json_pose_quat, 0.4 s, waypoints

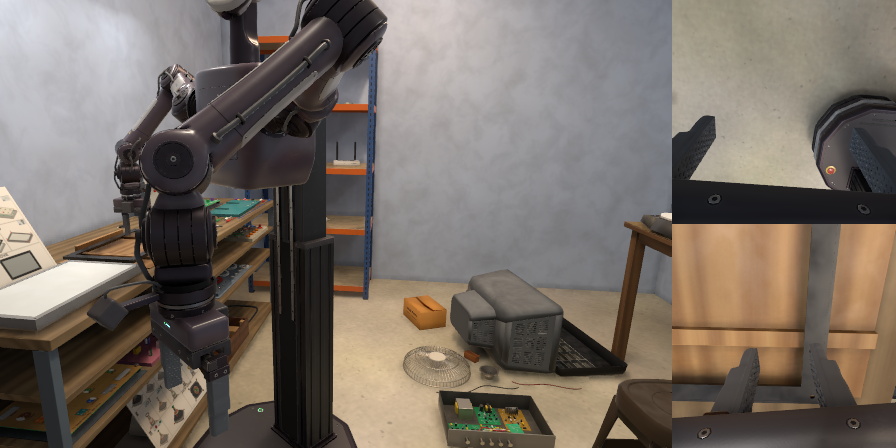R 132 -616 856, 0 0 -100, -70 72 0, 40. L 439 455 897, 0 0 -100, 0 -100 0, 110. Base. Camera 634 899 1223, -68 -69 -23, -71 70 1
{"right": {"position": [0.132, -0.616, 0.856], "rotation": [0.001, 0.377, -0.926, 0.002], "gripper": 0.040}, "left": {"position": [0.439, 0.455, 0.897], "rotation": [0.000, 1.000, 0.000, -0.001], "gripper": 0.110}, "base": [0.000, 0.000, 0.000]}

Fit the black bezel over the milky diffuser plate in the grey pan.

{"right": {"position": [0.028, -0.653, 0.828], "rotation": [0.001, 0.325, -0.946, -0.001]}}
